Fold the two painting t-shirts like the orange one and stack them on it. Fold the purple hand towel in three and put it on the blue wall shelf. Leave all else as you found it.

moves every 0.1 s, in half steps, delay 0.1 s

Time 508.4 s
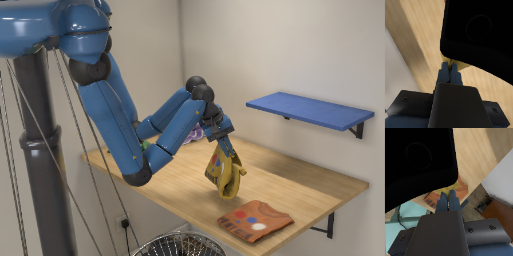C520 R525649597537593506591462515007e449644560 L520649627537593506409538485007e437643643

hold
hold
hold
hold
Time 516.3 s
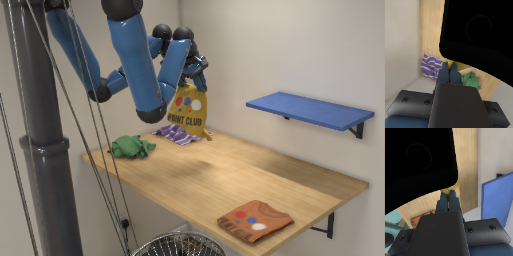C520 R504609665528593525570462561007e460604593 L484609687528593525431538439007e406603657

hold
hold
hold
R500502500 L500502500
R500512500e500512500 L500512500e500514500
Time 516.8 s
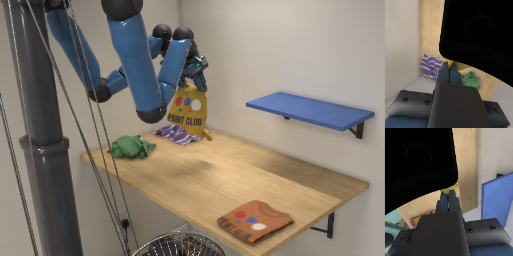C520 R504609665528593525570462561007e460604593 L484609687528593525431538439007e406603657

R500528500e500528500 L498528500e500530500
R500540500e500540500 L498540500e498540500
R500548500e498542496 L500548500e496542500
R500548500e496542496 L500548500e496542500
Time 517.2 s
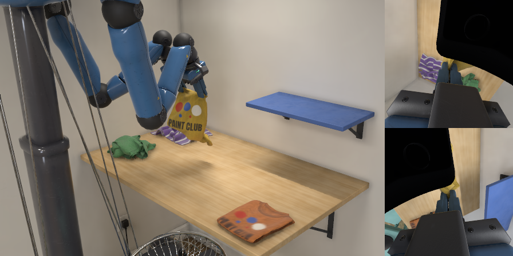C520 R504618665528593525570462561007e460612592 L484618687528593525431538439007e405611656

R498542500e498540498 L500542500e498540500
R498538498e500540500 L500538500e500540500
R500538498e500540500 L498538500e500540500
R500540500e500540500 L498538498e500540500
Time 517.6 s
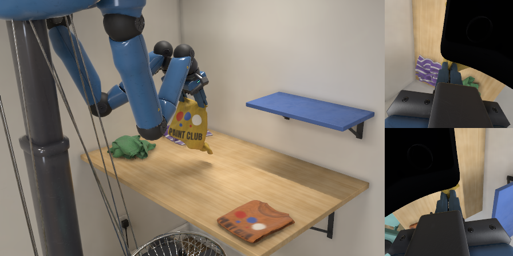C520 R504627665528593525570462561007e460621592 L484627688528593525431538439007e405620656

R500540500e500540500 L500540500e500540500
R500538500e500540502 L500538500e502540500
R500532500e502540504 L500532500e504540500
R500520500e504532508 L500520500e508532502
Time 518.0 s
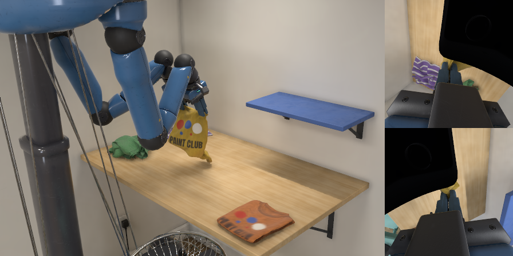C520 R504636665528593525570462561007e460630592 L484636687528593525431538439007e405629656

hold
L500500500
hold
R498502498
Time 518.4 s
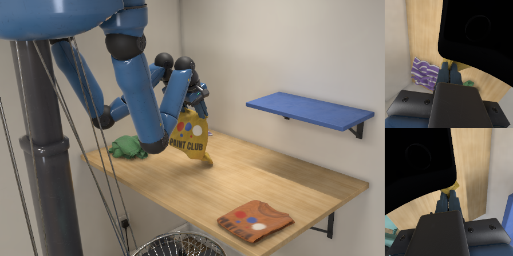C520 R504637665528593525570462561007e460631593 L484636688528593525431538439007e406631657

hold
hold
R504502504 L504504504
R511508511 L509508511
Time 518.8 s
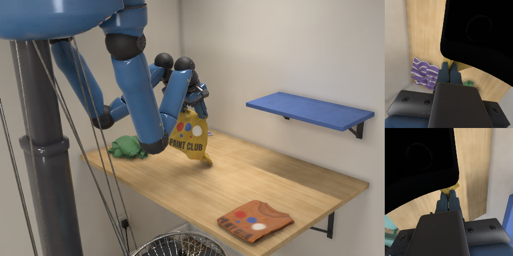C520 R505637665528593525570462561007e460631593 L485637688528593525431538439007e406631657

R515512517498500502500 L513510515498500502500
R515514517 L515512517
R515514517498500502500 L515516519498500502500
R515516517 L515516519
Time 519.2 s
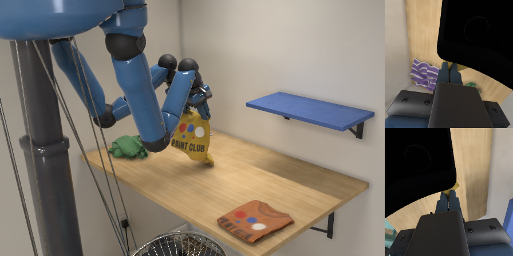C520 R508640669527593524570464562007e462630596 L488640691527593524430536438007e408630658

R513518515498500502500 L513516515498498502500
R511520513 L511520513
R509520513498498502500 L509522511498500502500
R506524508498498502500 L504524508498500502500
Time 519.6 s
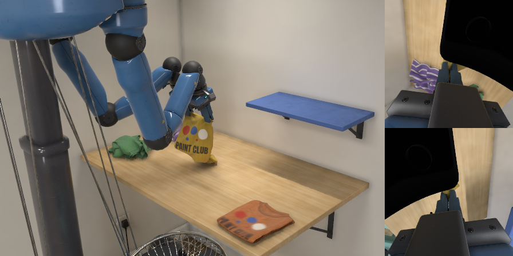C520 R511644672525594522570466562007e464629598 L491644695525594522430534438007e410629660

R500526504498500504500 L500526504498500504500
R494530498496500504500 L494532498496500504500
R491532491496500504500 L488534493496500504500
R485536487496500506500 L483536487496500506500
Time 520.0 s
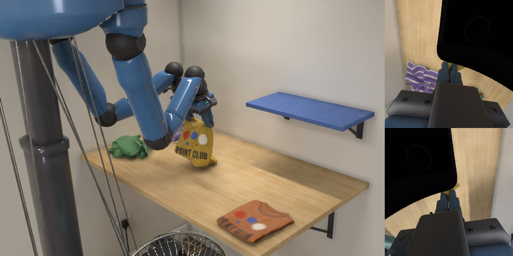C520 R510651672523595520571470563007e463630596 L490651695523595520429530437007e408630660

R481536485496500506500 L481534483496500506500
R477538481496500506500 L477536483496500506500
R475534480496500506500 L477534483496500506500
R475530480496500506500 L477530481496500504500
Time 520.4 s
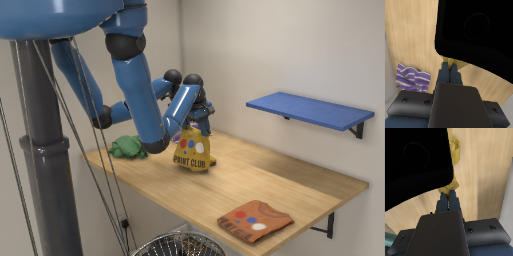C520 R506658668519597517573475564007e461631593 L486658691519597517427525436007e405631658

R475526480496500504500 L473526478496500504500
R471524476496500504500 L471524476496498504500
R470522474496500504500 L470522474496498504500
R468522472496500504500 L468520474496500504500
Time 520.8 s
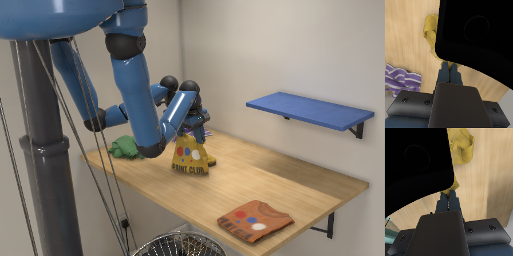C520 R499665663515598513573480565007e457633587 L479665686516598514427521435007e397633655

R468520472498500504500 L468520472496500504500
R466520472498498504500 L466520470496500506500
R466520470496498504500 L466520470
R466520472496500506500 L466520472498500504500
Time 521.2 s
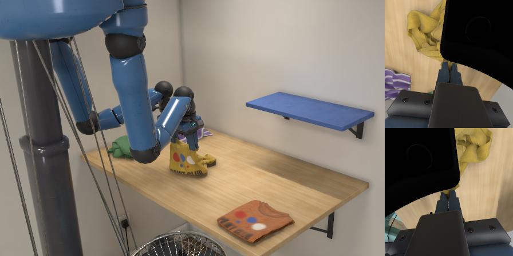C520 R492669656513599511573483566007e453635580 L472669679513599511426517435007e390635653

R466522472496500506500 L466522474496500506500
R468522472496500504500 L468522474
R470522474 L470522474496500504500
R469522476498500504500 L470522474
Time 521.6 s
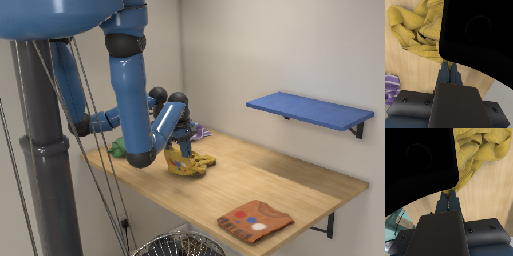C520 R486674651510599509574487566007e451635575 L465674674510599509426513434007e385635651

R470522474 L470522474498500504500
R472520474498500504500 L470522474498500504500
R471520476496500504500 L471520476496500502500
R471520478 L473520478496500502500
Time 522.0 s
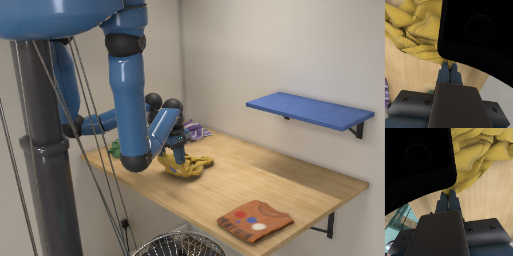C520 R478679645507600506574490566007e448636567 L458679668508599507426510434007e376636649

R473522478498500502500 L473520478498500504500
R475522478498500504500 L473520478498500504500
R477520481 L475520480
R479520481498500502500 L479520483498500502500
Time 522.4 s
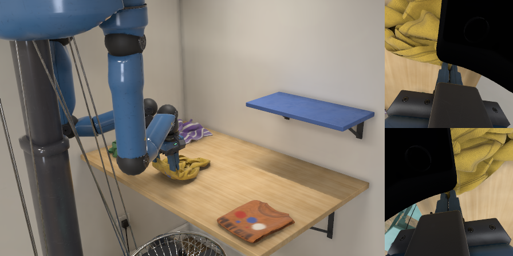C520 R473684640506600505575492566007e446636562 L452684663506600505425508434007e371636648

R481520483498500502500 L481520485498500502500
R481520485 L481520485498500502500
R483518487500500502500 L481520485
R485518487 L483518487
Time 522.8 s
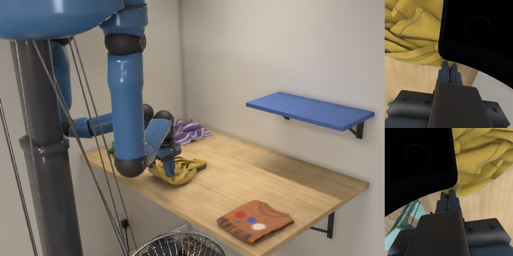C520 R469688637505600504575493566007e445635558 L449688660505600504425506434007e367635648

R485518487 L485518489
R487516489498500502500 L489516489498500502500
R489514491 L489514489
R491514491 L491514491
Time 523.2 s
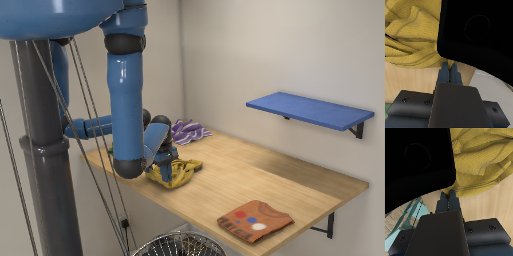C520 R466692635504600503575495566007e445635555 L446691658504600503425505434007e364635648

R494510494 L494510496
hold
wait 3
R500500500500500500497 L498500500
L498502500
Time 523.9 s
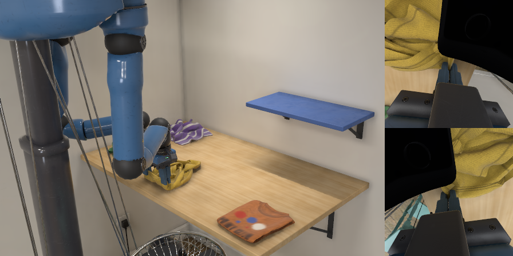C520 R465693634504600503575495566007e445635554 L445693657504600503425505434007e363635648

R498502500
R498504500500500500510 L500504498500500500504
R498504498500500500504 L498504498
R498502498500500500510 L498502498500500500509
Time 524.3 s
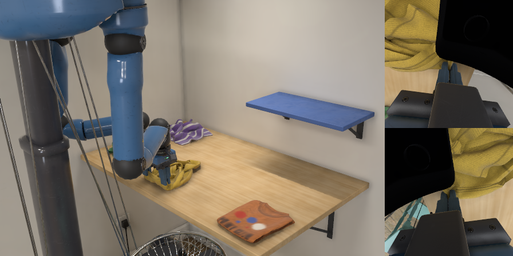C520 R465694634504600503575495566010e445635554 L445694657504600503425505434007e362635648

R496502498 L496502498
R496502496500500500511 L496502496500500500515
R496500496 L494500496
R494500496 L494500496500500500517
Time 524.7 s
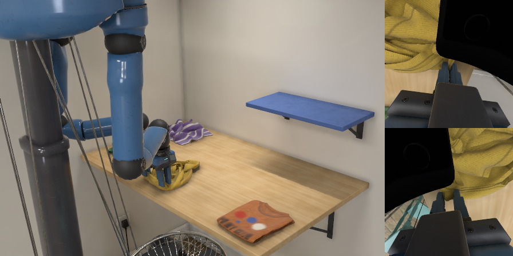C520 R464694633504600503575495566022e445634553 L444694656504600504425506434007e362635648

R492498494 L492500494500500502500
R491496491 L491498491
R487494487498500502500 L487494487498500502500
R483494485498500502503 L483492485
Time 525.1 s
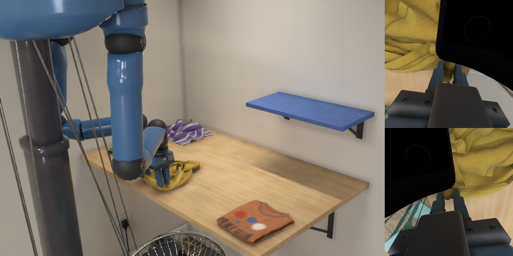C520 R462694631504600503575495566022e445634551 L442694654503600503425504434024e360634648

R481492485498500502500 L481490485498500502500
R481490483498500502500 L481490485
R483492483498500504500 L483492485498500502500
R483494485498500504500 L483494485498500504500
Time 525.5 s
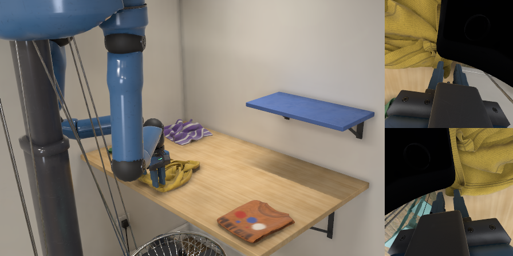C520 R458692627502600501575498566025e445633548 L437692651502600502425503434024e356633649

R487492489498500502500 L487492487498500504500
R491490491498500502500 L491488491498500502503
R492486494 L492486494498500502500
R494480496500500502503 L494482496498500502504
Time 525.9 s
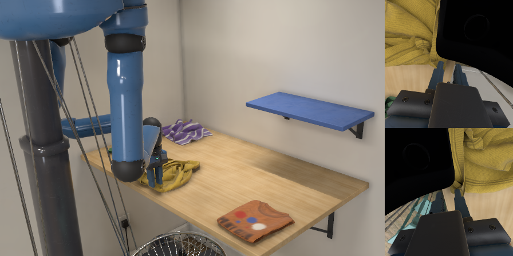C520 R456690626501600500575499566025e445633546 L435690648500600500425501434024e355633649

R496478496 L496478498
R498476498 L498476498
R498476500 L498476498
R498476500 L498476498
